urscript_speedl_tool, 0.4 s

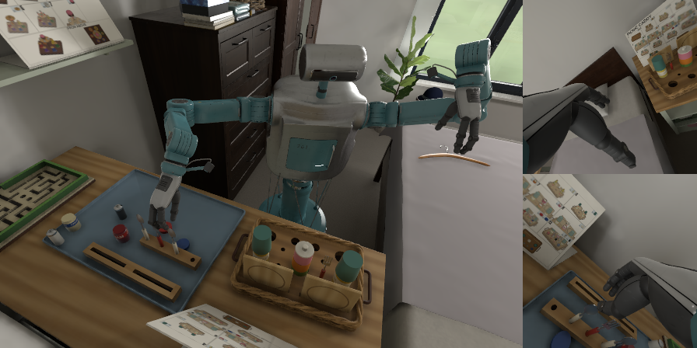R -235 583 451, -5 99 -13, -38 -14 -91, 21, tips 15 29 124, 21 65 125, 4 65 125. L 556 385 623, 0 100 0, 3 0 100, 96, tips 15 12 123, 21 -106 124, 4 -106 125. Base. Camera 778, 3 66 75, 100 -4 0

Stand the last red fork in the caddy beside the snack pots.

speedl(in_tool([-0.134, -0.001, 0.008, -0.01, -0.01, 0.02]), a=5) # right
rq_move(200) # right
set_thumb([0.000, 0.000, 0.000]) # right
set_index([0.000, 0.000, 0.000]) # right
set_middle([0.000, 0.000, 0.000]) # right
speedl(in_tool([0.000, 0.000, 0.000, 0.00, 0.00, 0.00]), a=5) # left
rq_move(0) # left
set_thumb([0.000, 0.000, 0.000]) # left
set_index([0.000, 0.000, 0.000]) # left
set_middle([0.000, 0.000, 0.000]) # left
set_base([0.000, 0.000, 0.000])
